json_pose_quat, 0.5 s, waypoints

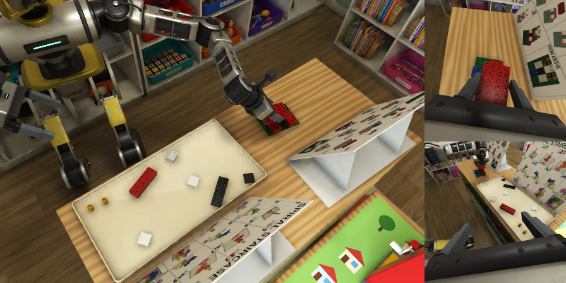R 362 -43 238, 31 76 -57, 95 -25 19, 110. L 481 574 91, 6 69 -72, 100 -8 0, 63. Camera 973 78 902, -48 27 -83, 44 90 4
{"right": {"position": [0.362, -0.043, 0.238], "rotation": [0.211, -0.675, -0.576, -0.410], "gripper": 0.110}, "left": {"position": [0.481, 0.574, 0.091], "rotation": [0.253, -0.681, -0.629, -0.277], "gripper": 0.063}}

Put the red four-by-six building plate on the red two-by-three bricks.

{"left": {"position": [0.481, 0.583, 0.068], "rotation": [0.268, -0.652, -0.656, -0.269], "gripper": 0.053}}
